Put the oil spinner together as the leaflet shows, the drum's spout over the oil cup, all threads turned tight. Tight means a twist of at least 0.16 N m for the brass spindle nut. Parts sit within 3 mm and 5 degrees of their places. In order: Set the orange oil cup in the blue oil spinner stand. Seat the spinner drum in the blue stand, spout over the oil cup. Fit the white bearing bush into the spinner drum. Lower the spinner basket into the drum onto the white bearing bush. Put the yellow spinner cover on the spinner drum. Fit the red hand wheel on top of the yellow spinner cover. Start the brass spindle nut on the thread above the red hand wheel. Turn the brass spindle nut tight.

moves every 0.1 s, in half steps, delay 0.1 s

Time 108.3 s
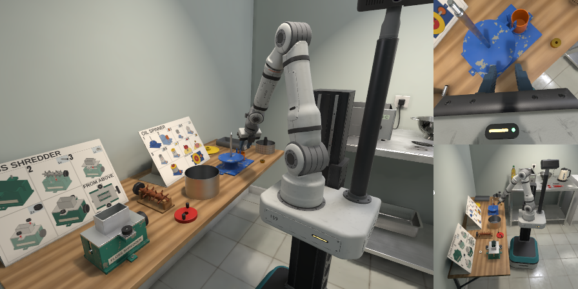C518 R535604540480586548595503533033e564479460

R454504437503464501500
R447506444501462502496
R440506452501460502500
R434506458503460501500
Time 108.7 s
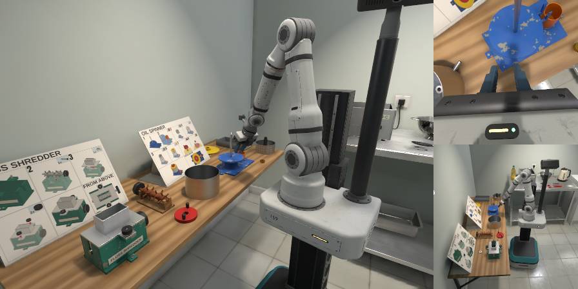C518 R525604527469585543583503556029e565477454

R434504461504460502500
R435502460502462503500
R436500457502462503500
R437500454504462502497
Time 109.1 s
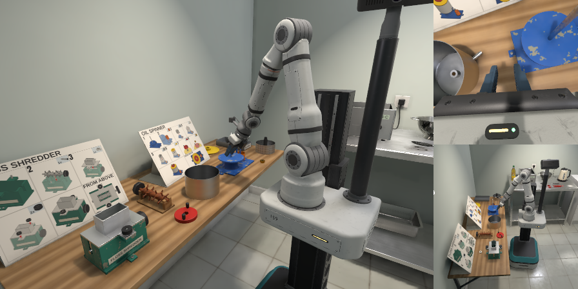C518 R512605519457583534565502576029e562477454

R440498452505460504500
R443496453503462505500
R444496459503464505500
R451498469502470503500
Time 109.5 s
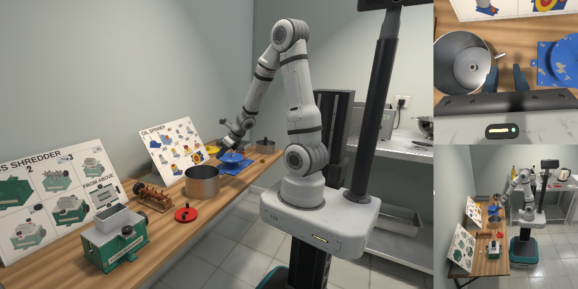C518 R500604510447581524542501591026e560478453

R464498480502478503500
R479498489501488502500
hold
hold
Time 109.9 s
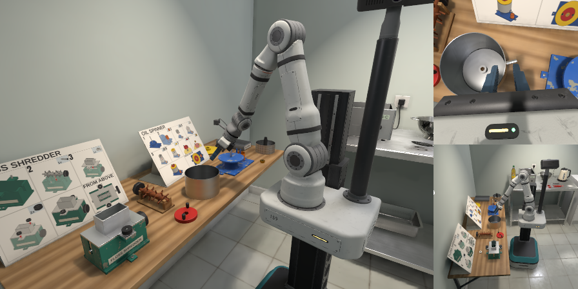C518 R493604506443580518529500596026e557478454

hold
R488510503
R473522505501498502500
R459542509
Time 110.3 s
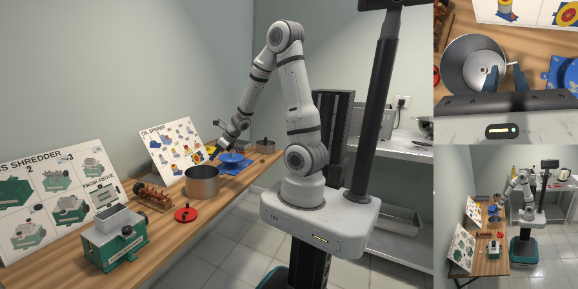C518 R492605506443580518530500596026e556479455

R456554508
R470558504498500501500
R487554501
R498538501
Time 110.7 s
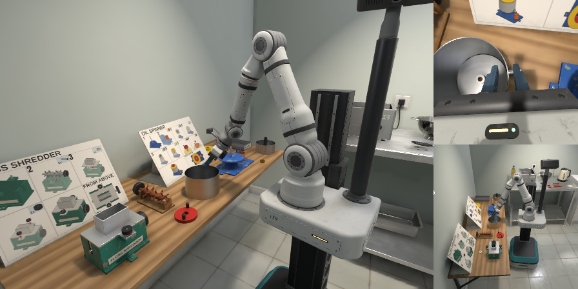C518 R484616508442580517529500596026e546484465

R500524500
R500510500
hold
hold
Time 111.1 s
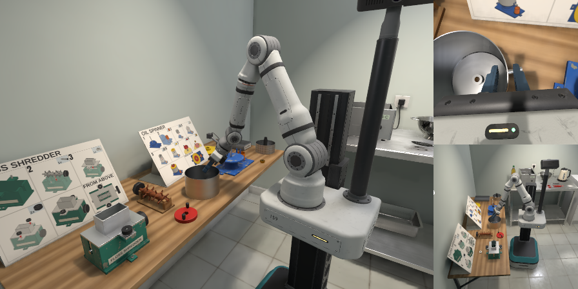C518 R484620508442579517529500596026e542487469

R500500500500500500474
hold
hold
hold
hold
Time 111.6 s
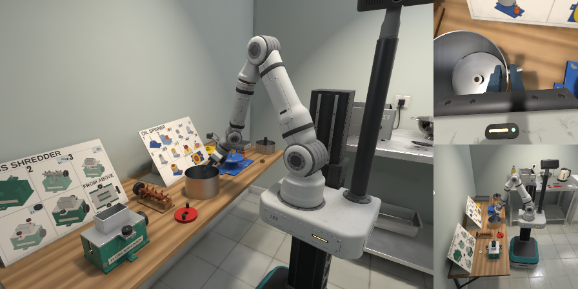C518 R484620508442579517529500596010e542487469

hold
hold
hold
R500488500
R503472501
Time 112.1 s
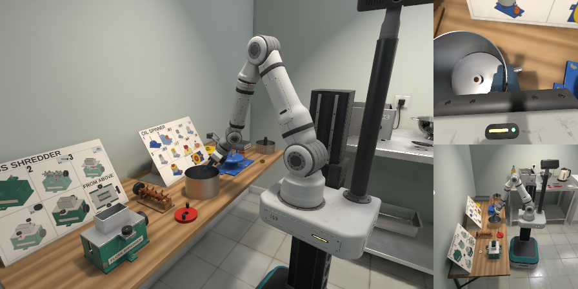C518 R484620508442579518529500596005e542487469

R513446511500504500500
R526424524498508501500
R544414541499514503500
R556416553499516503500
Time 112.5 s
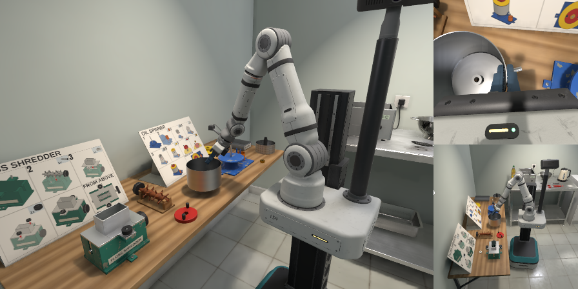C518 R488609511443580519532500595005e549482463

R562418558501518502500
R562418558500518500500
R562418556500520500500
R562418556499518503500
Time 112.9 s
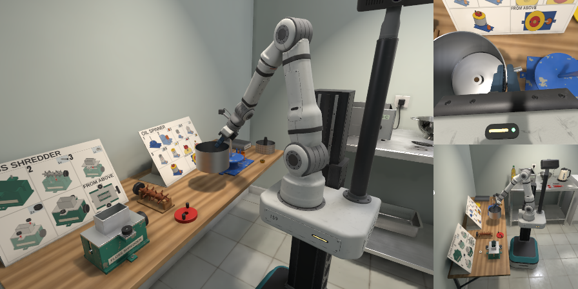C518 R501593522445580526543500591005e562477453

R561418557499518503500
R558418561499518503500
R556420562500518500500
R554422565500516500500
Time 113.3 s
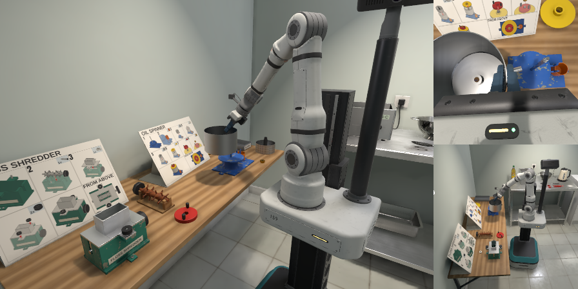C518 R513576534449580532553500585005e569475444

R553424571500516500500
R553434578499516503500
R548456590499514503500
R544478599498514501500
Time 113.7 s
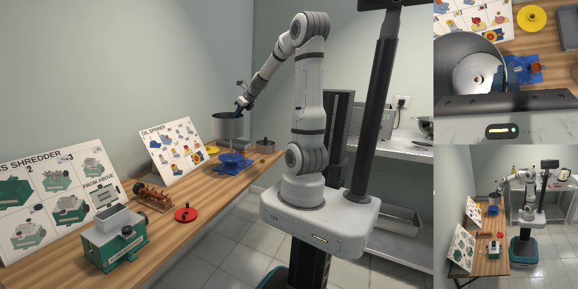C518 R524563549453580538562500578005e571475443

R537502602499512498500
R527516594500510500500
R517520569498506501500
R510514543498504501500
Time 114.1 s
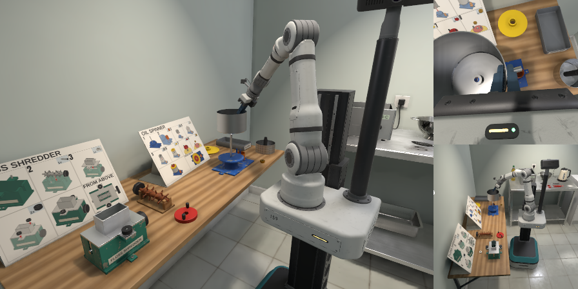C518 R531564569456580541568500573005e570478458

R504506518
hold
hold
R499500498499500503500
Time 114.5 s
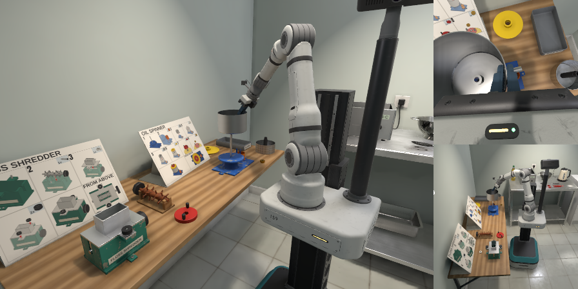C518 R532565573457580541569500573005e570479464

hold
hold
R494498490498500504500
R489498481496502505500
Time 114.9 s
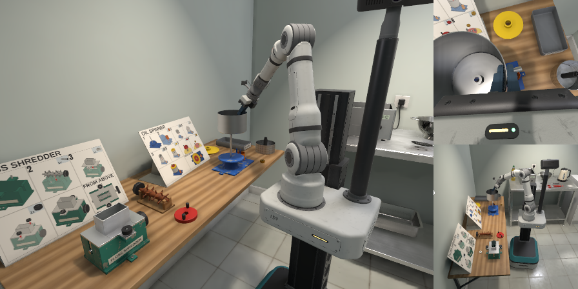C518 R532565573457580541569500573005e570479464

R491502482
R496506493
R500514500
R500520500
